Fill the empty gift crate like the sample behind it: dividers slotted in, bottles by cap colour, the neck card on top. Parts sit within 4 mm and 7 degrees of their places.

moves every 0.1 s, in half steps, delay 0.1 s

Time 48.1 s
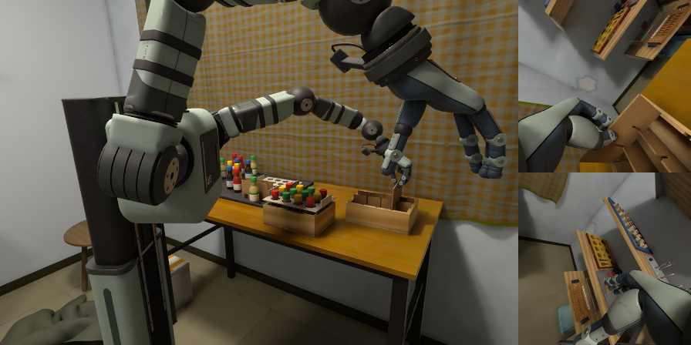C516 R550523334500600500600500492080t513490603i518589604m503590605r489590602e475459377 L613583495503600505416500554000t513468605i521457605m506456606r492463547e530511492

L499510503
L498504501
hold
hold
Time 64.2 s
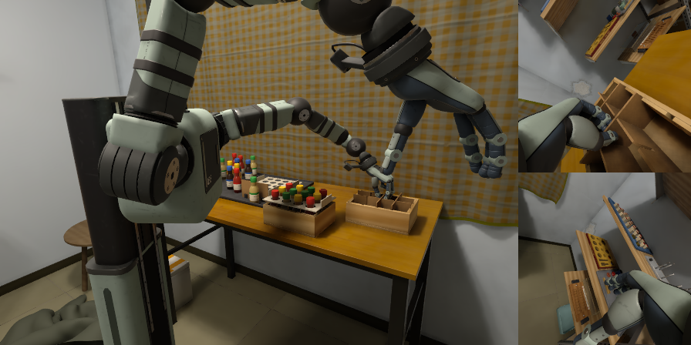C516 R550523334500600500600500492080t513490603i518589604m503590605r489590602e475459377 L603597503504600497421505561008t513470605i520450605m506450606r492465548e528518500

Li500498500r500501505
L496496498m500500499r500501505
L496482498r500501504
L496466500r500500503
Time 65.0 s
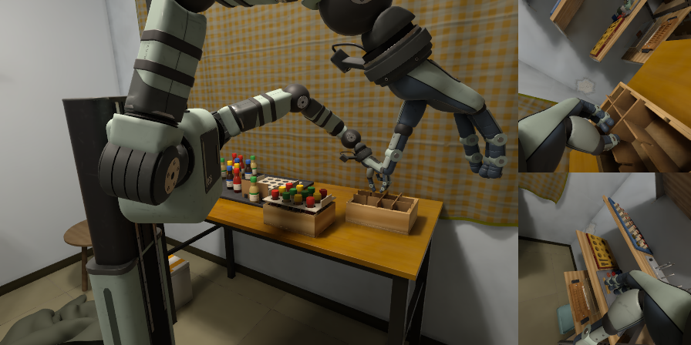C516 R550523334500600500600500492080t513490603i518589604m503590605r489590602e475459377 L595588507504600498415505553013t513473605i520448605m506448605r492466555e525503498

L406488545499464503500
L405490548499464503500
L405492548499464503500
L404492546501464502500
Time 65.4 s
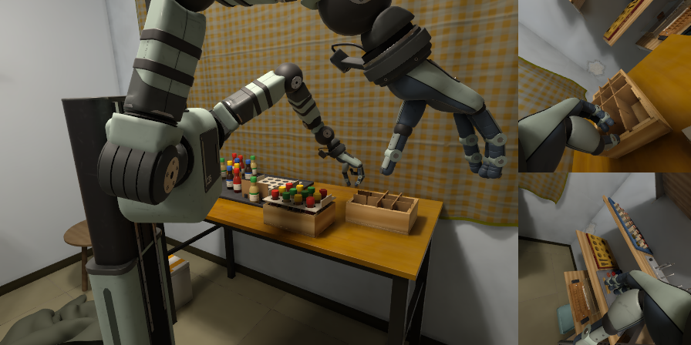C516 R550523334500600500600500492080t513490603i518589604m503590605r489590602e475459377 L575586518504600498404504527013t513473605i520448605m506448605r492466555e519490496

L404490546501464502500
L404488546499464503500
L405490548499464503500
L407490547499464503500
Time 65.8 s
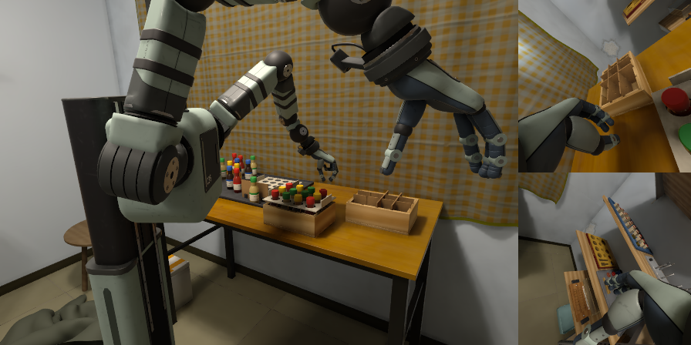C516 R550523334500600500600500492080t513490603i518589604m503590605r489590602e475459377 L554583528504600499400504499013t513473605i520448605m506448605r492466555e512481498

L407490547499462503500
L407490547499462503500
L406490545501464502500
L405490548501464502500e473490518
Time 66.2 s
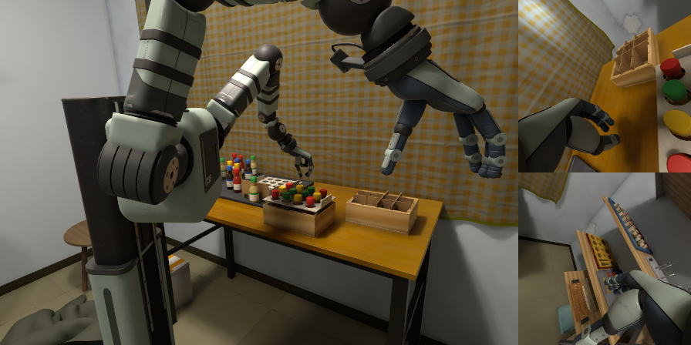C516 R550523334500600500600500492080t513490603i518589604m503590605r489590602e476459377 L533582539502600500405502470013t513473605i520448605m506448605r492466555e504477502

L405490548499464503500e473492518
L407488547498464501500e472492519
L407488547500464500500e473494520
L407490547501464502500e473494520
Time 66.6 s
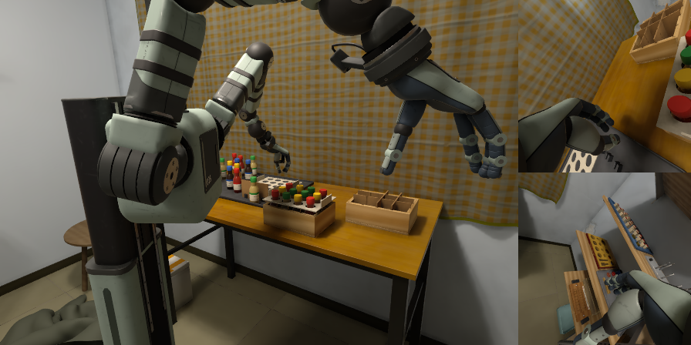C516 R550523334500600500600500492080t513490603i518589604m503590605r489590602e475459376 L513579550502600500417501445013t513473605i520448605m506448605r492466555e497475507

L407490547499462503500
L407490547499464503500
L414496543501466502500
L424504537501470502500e494518526
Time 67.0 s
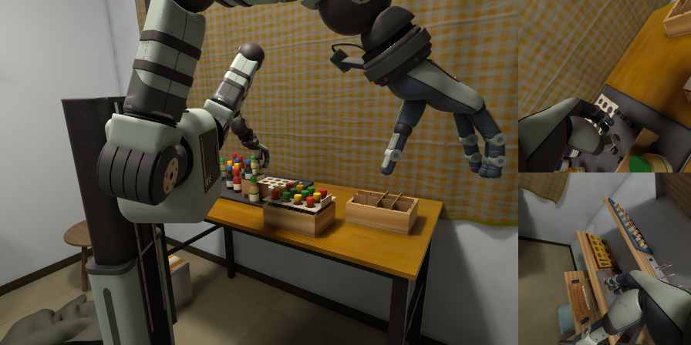C516 R550523334500600500600500492080t513490603i518589604m503590605r489590602e476459376 L493578560500600500435500424013t513473605i520448605m506448605r492466555e491475512

L453518522500482500500e514532529
L483528507500494500500
L496520500
hold
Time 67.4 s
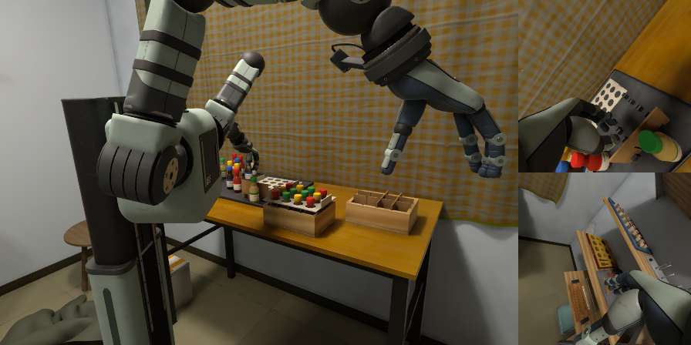C516 R550523334500600500600500492080t513490603i518589604m503590605r489590602e476459376 L487583564500600500441500419013t513473605i520448605m506448605r492466555e492480518

L498498497
hold
hold
hold
hold
